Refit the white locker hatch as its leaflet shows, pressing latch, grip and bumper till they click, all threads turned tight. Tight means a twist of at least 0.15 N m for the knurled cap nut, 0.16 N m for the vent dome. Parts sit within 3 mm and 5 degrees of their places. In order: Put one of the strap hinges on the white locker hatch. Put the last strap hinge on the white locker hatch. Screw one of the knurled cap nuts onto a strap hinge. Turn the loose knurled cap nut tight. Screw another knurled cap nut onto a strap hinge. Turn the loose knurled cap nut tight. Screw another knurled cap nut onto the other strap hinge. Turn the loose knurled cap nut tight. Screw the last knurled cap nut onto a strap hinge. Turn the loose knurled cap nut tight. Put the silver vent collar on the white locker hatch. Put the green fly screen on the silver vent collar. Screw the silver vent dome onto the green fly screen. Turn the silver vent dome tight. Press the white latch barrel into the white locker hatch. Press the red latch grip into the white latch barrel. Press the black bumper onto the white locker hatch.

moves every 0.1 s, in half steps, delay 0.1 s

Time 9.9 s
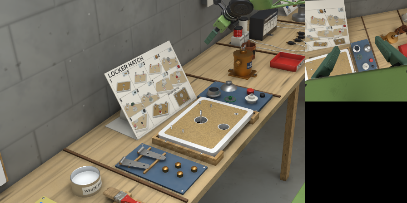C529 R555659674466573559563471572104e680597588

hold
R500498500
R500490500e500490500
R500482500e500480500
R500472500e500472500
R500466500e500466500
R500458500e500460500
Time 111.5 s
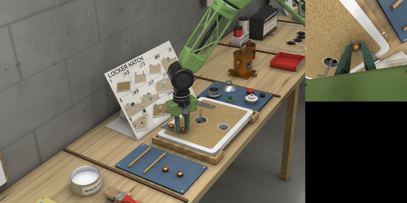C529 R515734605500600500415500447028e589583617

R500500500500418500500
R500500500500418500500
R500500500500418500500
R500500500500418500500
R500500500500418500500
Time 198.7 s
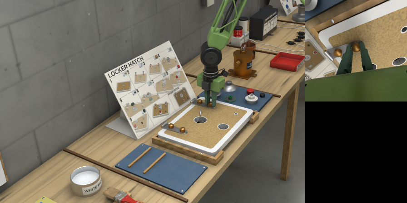C529 R548734652499600500565500424021e603569647

R498500501500582500500
R497500499500582500500
R497500499500582500500
R497500499500582500500
R498500501499582503500
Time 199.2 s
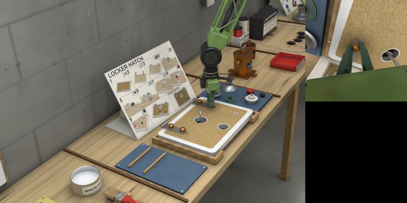C529 R548734652500600500495500400021e603569647

R498500501499582503500
R498500501500582500500
R499500498500582500500
R499500498500582500500
R500500500500584500500
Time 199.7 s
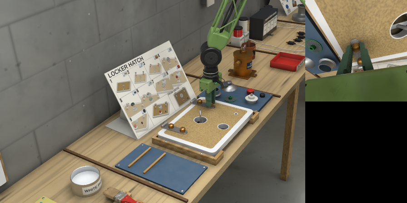C529 R548734652500600501428500430021e603569647

R500500500498584501500
R500500500500584500500
R499500498500584500500
R499500498500582500500
R497500499500582500500
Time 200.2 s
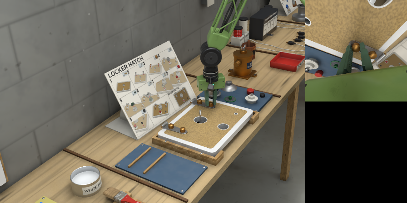C529 R548734652500600500400500501021e603569647

R497500499501582502500
R497500499501582502500
R497500499498584501500
R497500499498584501500
R498500501500582500500
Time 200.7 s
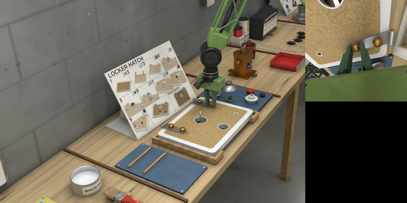C529 R548734652500600500430500571021e603569647

R498500501501582502500
R500500500501582502500
R500500500500568500510
R500500500500536500507
hold
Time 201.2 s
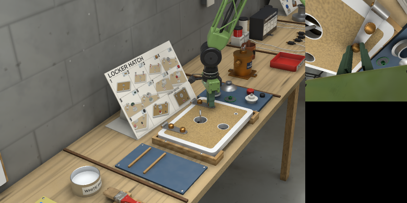C529 R548734652500600500490500600027e603569647

hold
hold
hold
R500500500500466500500
R500500500500430500500
R500500500500418500500
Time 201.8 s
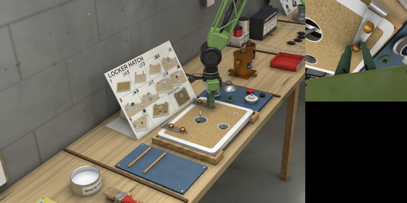C529 R548734652500600500474500597028e603569647

R500500500500418500500
R500500500500418500500
R500500500500416500500
R500500500500416500500
R500500500500418500500
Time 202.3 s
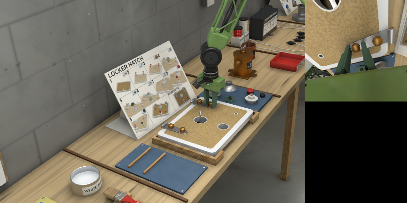C529 R548734652500600500414500551028e603569647

R500500500502418499500
R500500500502418499500
R500500500500418500500
R500500500500416500500
R500500500500416500500
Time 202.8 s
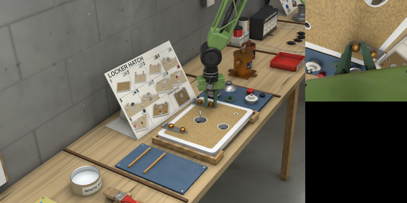C529 R548734652500600500403500476028e603569647

R500500500500418500500
R500500500500418500500
R500500500500420500500
R500500500500420500500
R500500500500420500500
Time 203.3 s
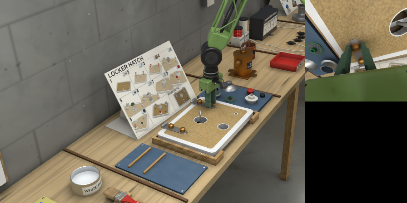C529 R548734652499600500447500415028e603569647

R500500500500420500500
R500500500502420499500
R500500500502420499500
R499500498500420500500
R500500500500420500500
